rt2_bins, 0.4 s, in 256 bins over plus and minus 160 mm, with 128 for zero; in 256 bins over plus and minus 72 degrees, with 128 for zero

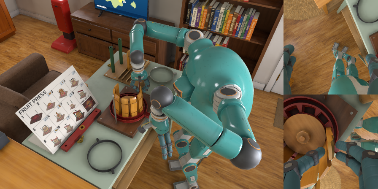R 355 -115 179, -9 -1 -100, -100 3 9, 18, tips 0 -19 145, 12 17 146, -12 17 147. L 359 358 367, 1 -1 -100, 34 -94 1, 126, tips 0 75 145, 12 -74 147, -12 -74 147. Base. Camera 490 851 1129, -10 -69 -71, -99 14 0

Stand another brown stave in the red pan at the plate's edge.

0 128 128 134 128 128 128 188 128 125 128 128 132 128 128 132 128 128 128 128 128 128 128 0 128 128 128 128 128 128 128 128 128 128 128 128
